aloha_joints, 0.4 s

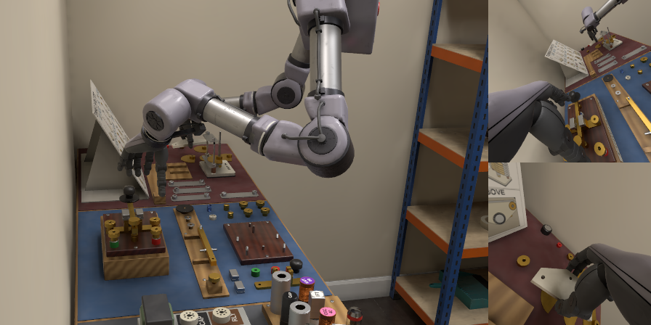R joints 10 8 69 -29 -68 69, 473 -430 68, -10 -4 -99, 46 -89 -1, 50, tips 15 14 124, 23 79 125, 5 79 125, -12 43 56, -28 40 50. L joints -17 37 127 56 -68 -30, 369 289 211, 3 -4 -100, -64 77 -5, 96, tips 15 12 123, 26 -105 124, 5 -106 125, -16 -106 122, -40 -102 103. Torso joints 586. Base. Camera -25 1492 721, 14 -93 -34, -98 -17 5
[-0.292, 0.644, 2.211, 0.970, -1.186, -0.527, 1.00, 0.015, 0.012, 0.123, 0.026, -0.105, 0.124, 0.005, -0.106, 0.125, -0.016, -0.106, 0.122, -0.040, -0.102, 0.103, 0.172, 0.132, 1.206, -0.512, -1.190, 1.201, 0.52, 0.015, 0.014, 0.124, 0.023, 0.079, 0.125, 0.005, 0.079, 0.125, -0.012, 0.043, 0.056, -0.028, 0.040, 0.050, 0.586, 0.000, 0.000, 0.000]

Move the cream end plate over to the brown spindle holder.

[-0.293, 0.643, 2.212, 0.969, -1.185, -0.527, 1.00, 0.015, 0.012, 0.123, 0.026, -0.105, 0.124, 0.005, -0.106, 0.125, -0.016, -0.106, 0.122, -0.040, -0.102, 0.103, 0.088, 0.134, 1.334, -0.325, -0.932, 0.716, 0.37, 0.018, 0.040, 0.119, 0.022, 0.066, 0.123, 0.005, 0.066, 0.122, -0.012, 0.043, 0.056, -0.027, 0.040, 0.051, 0.586, 0.000, 0.000, 0.000]
